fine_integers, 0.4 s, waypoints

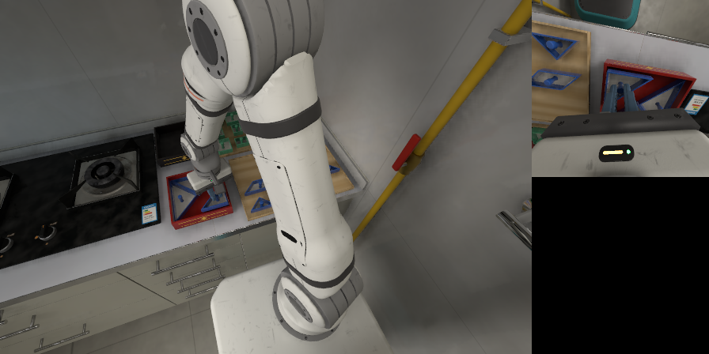R 413 143 74, 0 0 -100, -26 97 0, 11. Base. Camera -7 126 688, 57 -19 -80, -32 -95 0
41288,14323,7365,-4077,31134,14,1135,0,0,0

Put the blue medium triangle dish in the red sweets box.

41222,14349,5295,-4079,31130,14,651,-8,0,0
